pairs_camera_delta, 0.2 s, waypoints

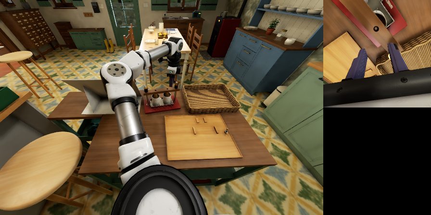R 67 -160 701, 0 69 72, 28 -69 66, 41. Base. Camera 609, 0 -68 -73

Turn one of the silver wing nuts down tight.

position x=+17 y=-11 z=+12 rotation rx=+0.0 ry=-4.5 rz=-4.7 grip=+1 | base forward=-1 left=+0 turn_left=+0.0
